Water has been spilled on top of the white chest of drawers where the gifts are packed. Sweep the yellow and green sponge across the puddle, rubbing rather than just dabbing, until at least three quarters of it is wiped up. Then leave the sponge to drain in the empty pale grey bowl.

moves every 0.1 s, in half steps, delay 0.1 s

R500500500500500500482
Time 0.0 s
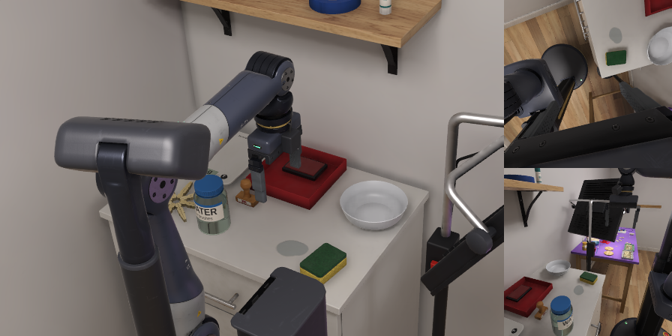C536 R494732555500600501556500583110e445672485

R502504506500506500500
R507510514502518500500
R515516523502528500500
R519524529502534500500
R520534533504536500500
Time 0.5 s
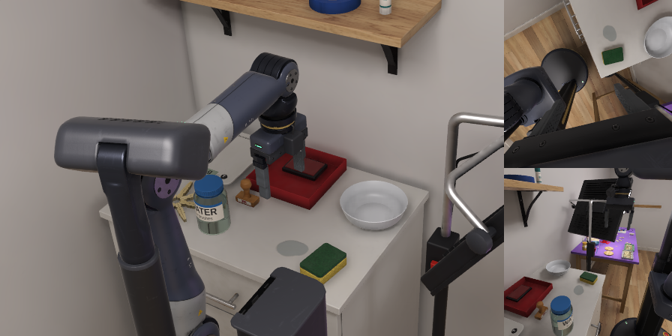C536 R496735558500600502568499573092e447672488

R520542535504536500500
R520548533504536500500
R519550531504536500500
R519552529504538500500
R517554527504536500500
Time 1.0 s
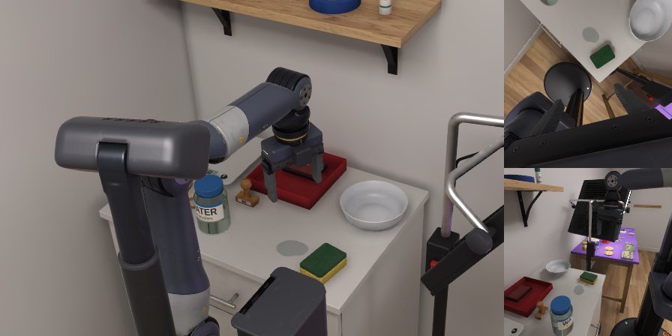C536 R502747567500600505589498546092e453672496

R515558525504536498500
R513556521504536498500
R513556521504536500500
R513556521504538500500
R511556519502536500500
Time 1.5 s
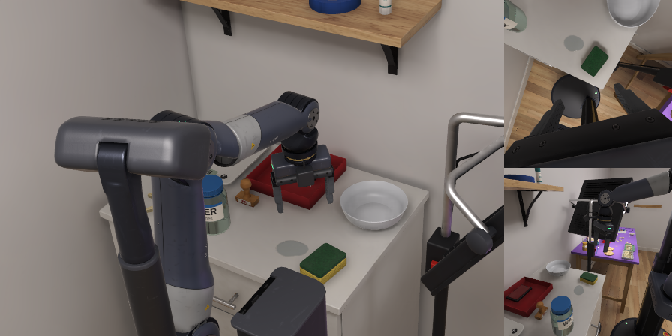C536 R506763574502600508599497512092e458674504

R511558519504536500500
R513560519504536500500
R513558517504536500500
R511554517504536500500
R511554517504538500500
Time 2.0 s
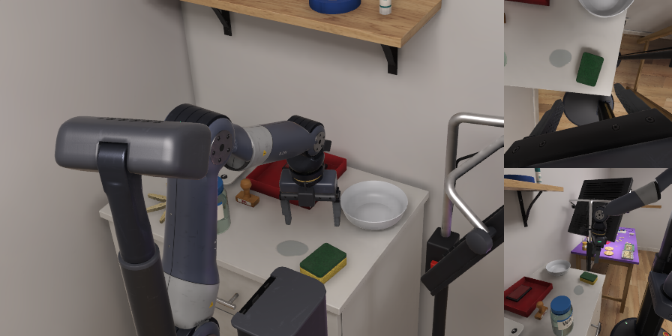C536 R509778578504600509598497481092e464677513

R509550514504536500500
R508546510504536500500
R508538508502536500500
R506530508502536498500
R506524506504534498500
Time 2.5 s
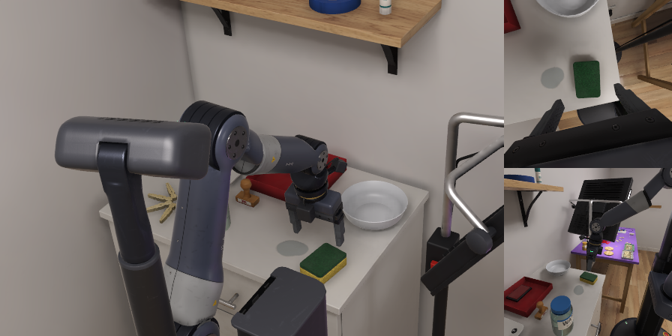C536 R512792582508599510584499445092e470681521

R504518504504530500500
R502512502502520500500
hold
hold
hold
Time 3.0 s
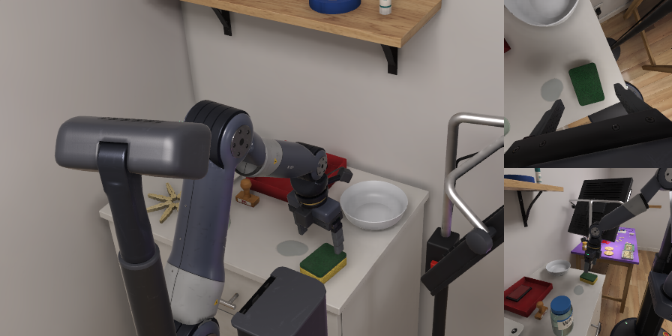C536 R513796583510599510572500430092e471682524

hold
hold
R498498498
hold
hold
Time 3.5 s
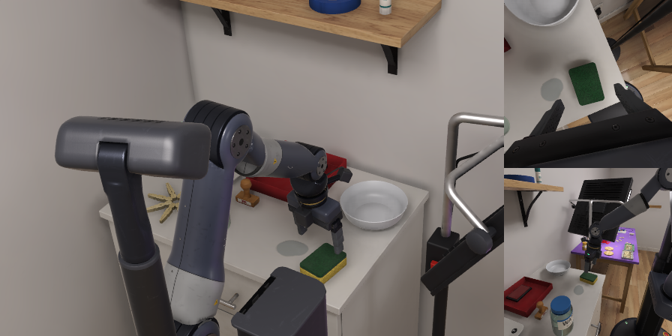C536 R513796583510599510572500431092e471682524

R498502500
R500516502
R502534504500500500488
R504552506
R504560508
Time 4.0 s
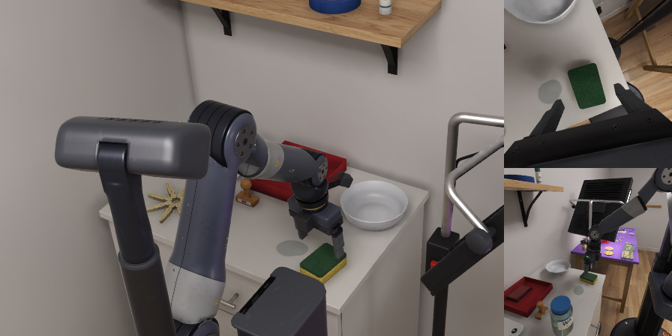C536 R513799584510599510572500431092e473684526

R504558506
R502548506
R502534504
R502524502
R500512500
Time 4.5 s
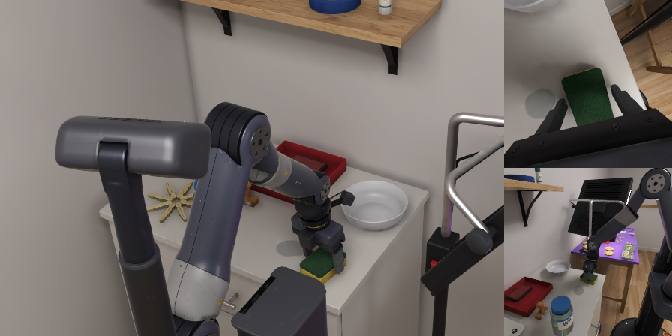C536 R514814585510599510572500431080e478690534

hold
hold
R500498500500500500469
hold
hold
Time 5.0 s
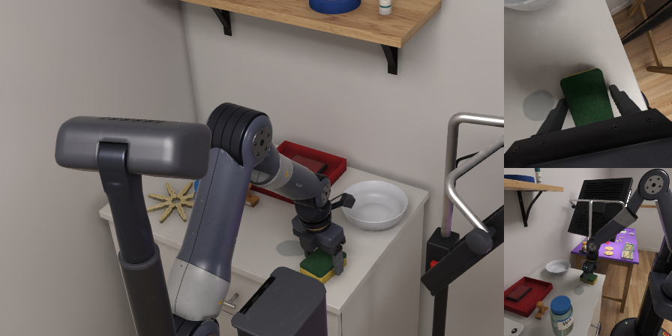C536 R515815586510599510572500431071e479691535

hold
hold
hold
hold
R498500498500500500497
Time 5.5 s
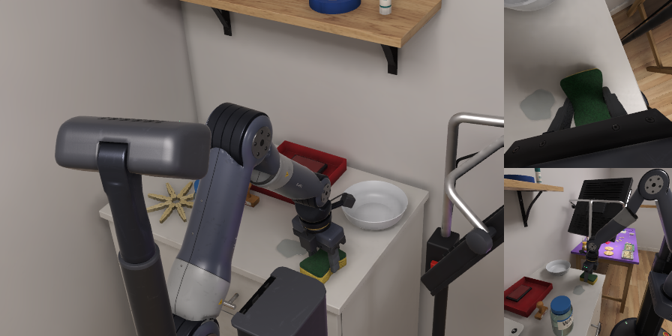C536 R515815586510599510572500431051e479691535

hold
hold
hold
hold
hold
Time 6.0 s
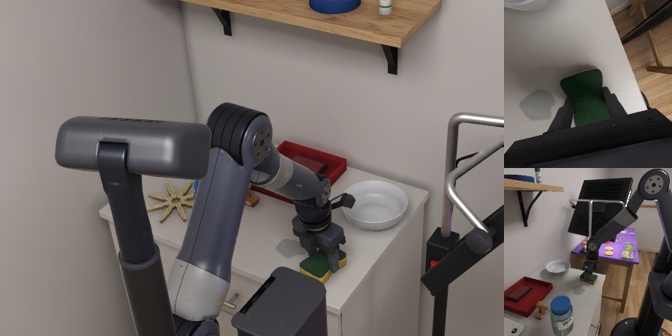C536 R515815585510599510572500431050e479691535

R494504506
R485508515
R475506529
R462502540
R454502548
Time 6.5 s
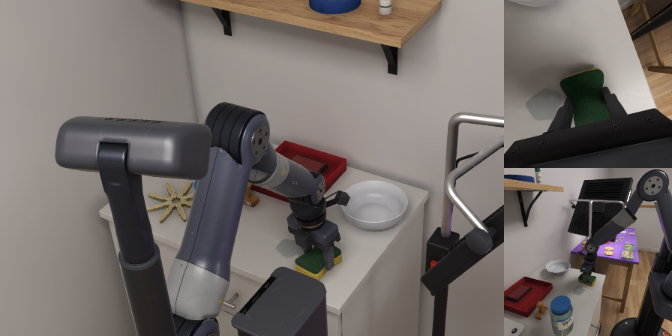C536 R511816590510599510572500431051e478692537

R452502550
R450502550
R450502550
R450502548
R452502546
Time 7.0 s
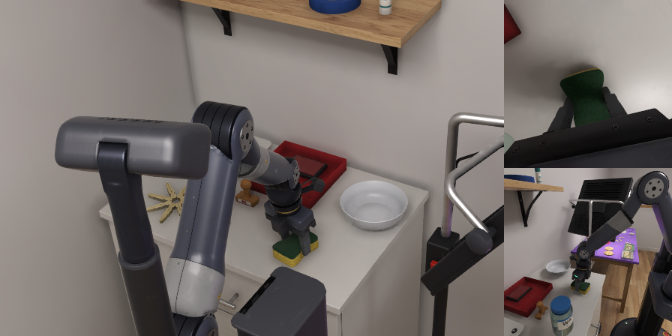C536 R498816603510599510572499431051e471694544

R456502540
R464502534
hold
R502504496
R523502477
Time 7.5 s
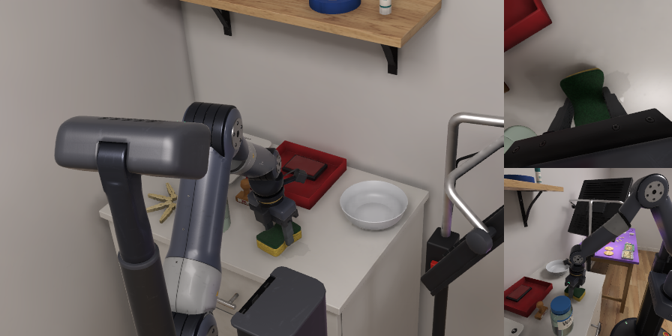C536 R490816611510599510572499431051e467697549

R538502464
R546502456
R548502454
R542502458
R536502466
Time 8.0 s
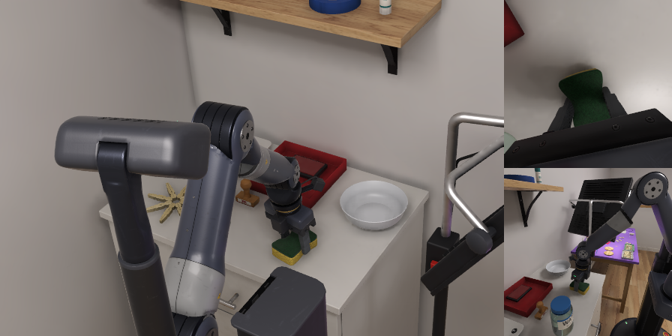C536 R501816602510599510572500431050e471695544

R517504483
R494504504
R475502523
R460502538
R452504546
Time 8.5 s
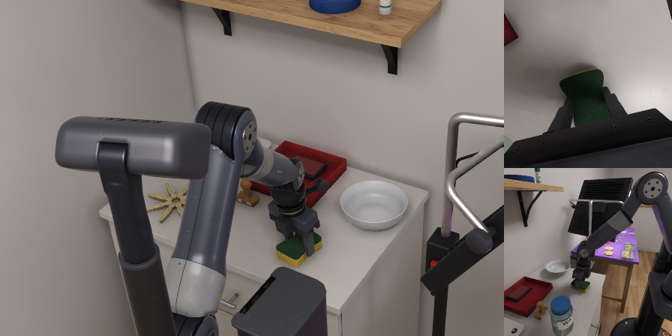C536 R501816602510599510572500431051e472695543

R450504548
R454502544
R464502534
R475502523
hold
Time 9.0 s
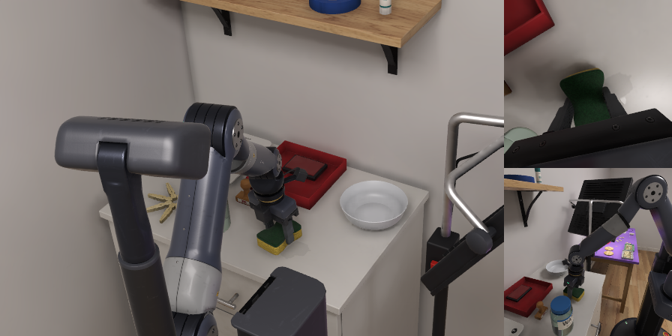C536 R490816612510599510572499431051e467698549

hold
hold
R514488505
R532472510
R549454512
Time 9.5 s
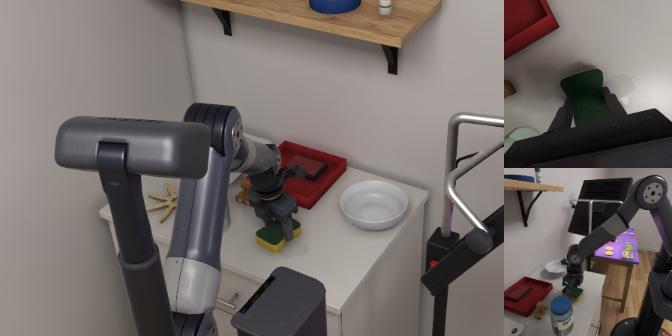C536 R491814614510599510572500431053e466698550

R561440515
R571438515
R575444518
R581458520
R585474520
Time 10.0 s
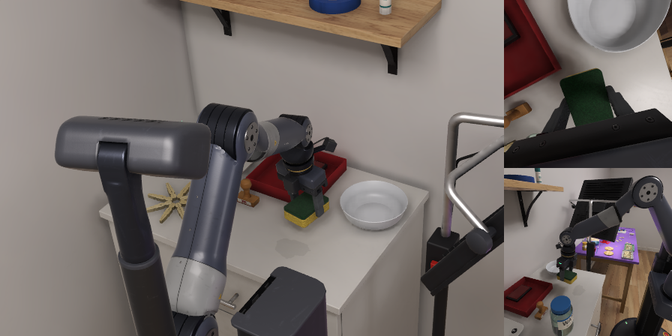C536 R507801618509599510572500431064e473697546

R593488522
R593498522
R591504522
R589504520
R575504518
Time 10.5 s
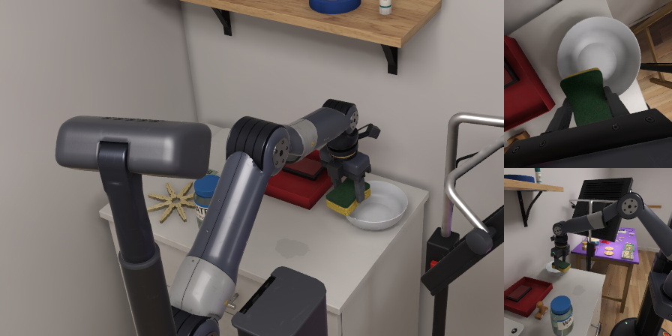C536 R535798625509599510572500431051e486709551

R561502515
R547502512
R534500508
R516500503
R504498500
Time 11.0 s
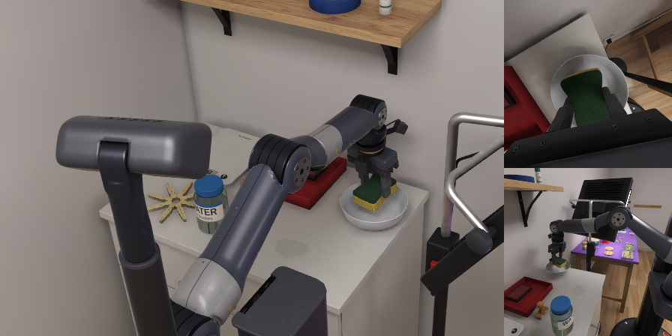C536 R548799628509599510572500431050e495722555

hold
hold
R492520500
R486540499
R488552497
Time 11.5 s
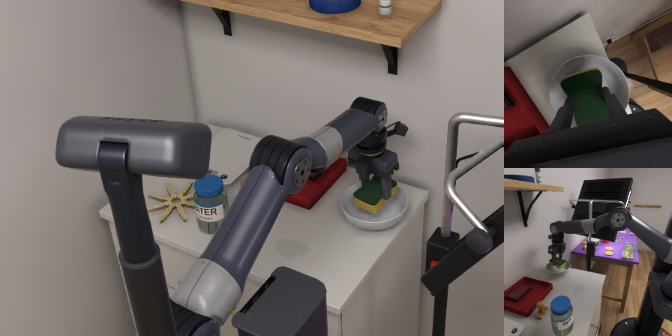C536 R549800629510599510572500431050e495723555

R492550498
R496540498
R498526498
R500512498
hold
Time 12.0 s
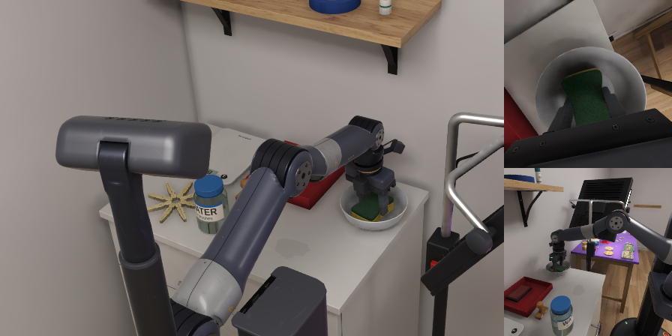C536 R547812628510599510572500431050e495726557

R498500500
hold
hold
hold
R498498498500500500527
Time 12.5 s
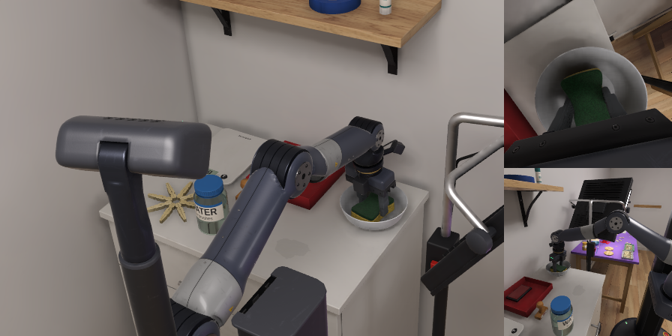C536 R547813628510599510572500431050e496726557

hold
hold
hold
hold
hold
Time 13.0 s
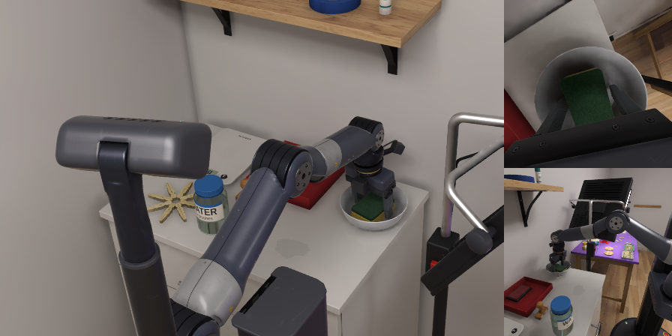C536 R547813628510599510572500431077e496726557

R498488498
R496472496
R492448494
R488426489
R483414479
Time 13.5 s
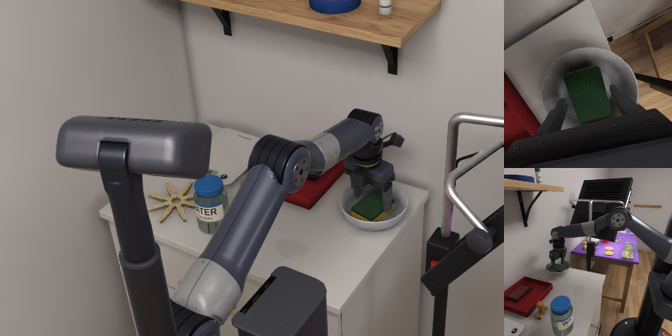C536 R546805628510599510572500431077e495723556

R476416467
R470426459
R468444458
R472460463
R479472471
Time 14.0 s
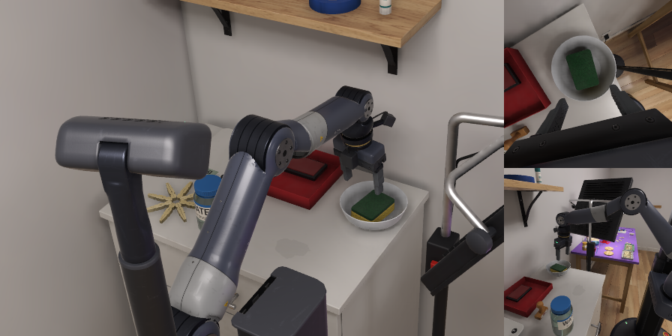C536 R539786618510599510572500431077e488705546

R487482481
hold
hold
hold
hold
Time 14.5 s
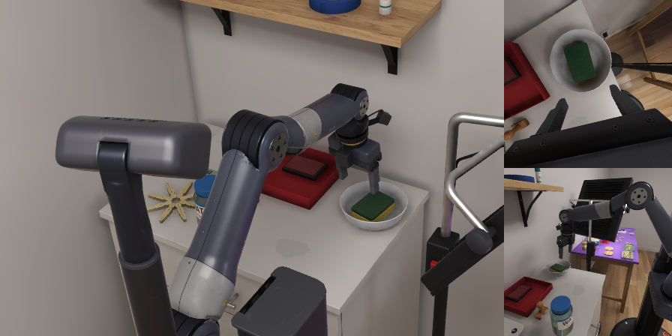C536 R537783615510599510572500431077e485700543

hold
hold
hold
hold
hold
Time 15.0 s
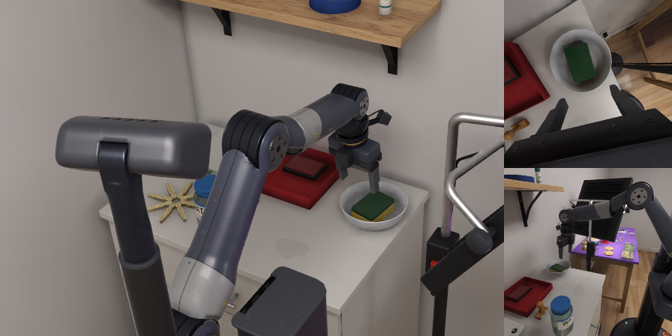C536 R537783615510599510572500431077e485700543

hold
hold
hold
hold
hold
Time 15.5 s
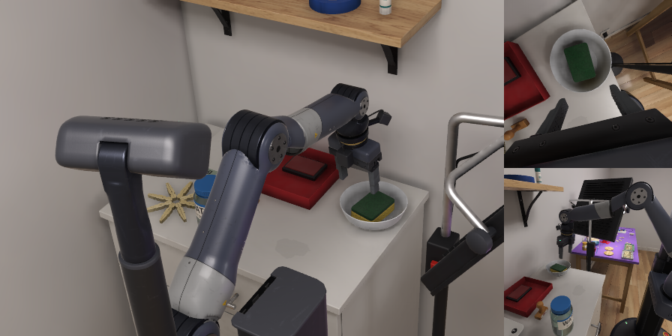C536 R537783615510599510572500431077e485700543

hold
hold
hold
hold
hold
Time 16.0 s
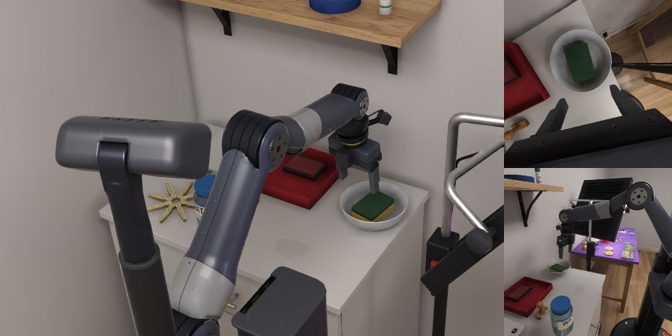C536 R537783615510599510572500431077e485700543

done
